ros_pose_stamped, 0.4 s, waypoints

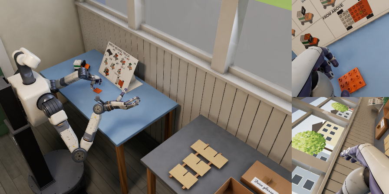R 480 -470 367, 93 -1 36, -2 -100 1, 96, tips 15 -12 123, 21 106 124, 4 106 125, -13 107 122, -28 104 102. L 569 110 45, 0 0 -100, -98 -19 0, 35, tips 15 -13 111, 16 -81 112, 6 -44 74, -10 -40 66, -22 -39 60. Base. Camera -289 -1476 1410, 51 57 -65, 74 -67 -2
right_pose: {position: {x: 0.4802, y: -0.4702, z: 0.3667}, orientation: {x: 0.565, y: -0.002, z: 0.825, w: 0.010}}
right_gripper: {position: 0.0960}
right_thumb: {thumb_x: 0.0149, thumb_y: -0.0120, thumb_z: 0.1231}
right_index: {index_x: 0.0211, index_y: 0.1057, index_z: 0.1242}
right_middle: {middle_x: 0.0039, middle_y: 0.1063, middle_z: 0.1253}
right_ring: {ring_x: -0.0125, ring_y: 0.1067, ring_z: 0.1216}
right_little: {little_x: -0.0281, little_y: 0.1044, little_z: 0.1022}
left_pose: {position: {x: 0.5686, y: 0.1100, z: 0.0451}, orientation: {x: 0.773, y: -0.635, z: 0.002, w: 0.001}}
left_gripper: {position: 0.0348}
left_thumb: {thumb_x: 0.0154, thumb_y: -0.0127, thumb_z: 0.1111}
left_index: {index_x: 0.0156, index_y: -0.0814, index_z: 0.1117}
left_middle: {middle_x: 0.0062, middle_y: -0.0436, middle_z: 0.0744}
left_ring: {ring_x: -0.0100, ring_y: -0.0401, ring_z: 0.0661}
left_little: {little_x: -0.0217, little_y: -0.0389, little_z: 0.0596}
base: {forward: 0.0000, left: 0.0000, turn_left: 0.000}

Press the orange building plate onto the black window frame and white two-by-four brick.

right_pose: {position: {x: 0.4804, y: -0.4702, z: 0.3664}, orientation: {x: 0.565, y: -0.002, z: 0.825, w: 0.010}}
left_pose: {position: {x: 0.5689, y: 0.1104, z: 0.0110}, orientation: {x: 0.770, y: -0.638, z: -0.002, w: 0.000}}
left_thumb: {thumb_x: 0.0152, thumb_y: -0.0127, thumb_z: 0.1112}
left_index: {index_x: 0.0151, index_y: -0.0810, index_z: 0.1117}
left_middle: {middle_x: 0.0062, middle_y: -0.0436, middle_z: 0.0740}
left_ring: {ring_x: -0.0100, ring_y: -0.0402, ring_z: 0.0658}
left_little: {little_x: -0.0215, little_y: -0.0390, little_z: 0.0595}
base: {forward: 0.0000, left: -0.0001, turn_left: 0.000}
